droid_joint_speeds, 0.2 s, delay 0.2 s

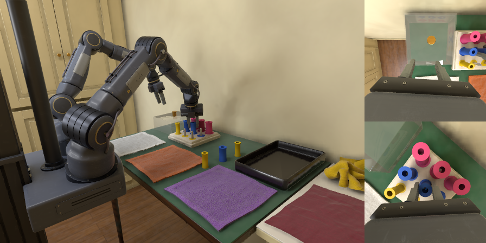R joints -25 59 -14 70 3 40 -30, 626 10 74, 24 24 -94, 70 -71 0, 30. L joints -6 34 -9 79 -16 52 -1, 595 256 178, 26 -2 -97, -9 -100 0, 53. Torso joints 494. Base. Camera -96 -868 412, 57 77 -27, 79 -61 -7

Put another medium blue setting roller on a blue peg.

[0.00, 0.00, 0.00, 0.00, 0.00, 0.00, 0.00, 0.62, 0.00, 0.00, 0.00, 0.00, 0.00, 0.00, 0.00, 0.52, 0.000, 0.000, 0.000, 0.00]
